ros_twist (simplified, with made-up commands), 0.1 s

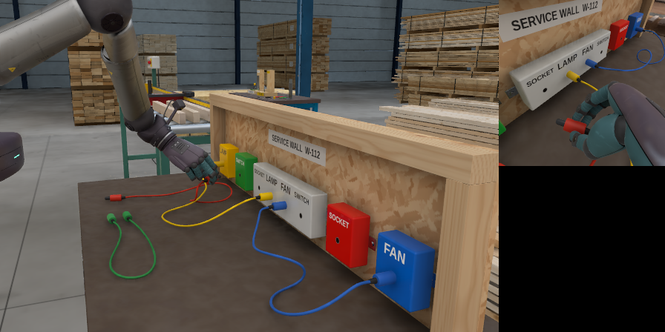R 550 294 111, 43 37 -83, 67 -75 2, 13, tips 16 32 124, 23 60 125, 6 61 125, -10 43 56, -22 42 51. Base. Camera 602 -848 412, 5 97 -23, 100 -5 0

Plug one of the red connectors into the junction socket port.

twist: {linear: {x: 0.096, y: -0.009, z: -0.032}, angular: {x: 0.04, y: 0.02, z: -0.75}}
gripper: {position: 0.000}
thumb: {thumb_x: 0.000, thumb_y: 0.000, thumb_z: 0.000}
index: {index_x: 0.000, index_y: 0.000, index_z: 0.000}
middle: {middle_x: 0.000, middle_y: 0.000, middle_z: 0.000}
ring: {ring_x: 0.000, ring_y: 0.000, ring_z: 0.000}
little: {little_x: 0.000, little_y: 0.000, little_z: 0.000}
cmd_vel: {linear: {x: 0.000, y: 0.000}, angular: {z: 0.00}}
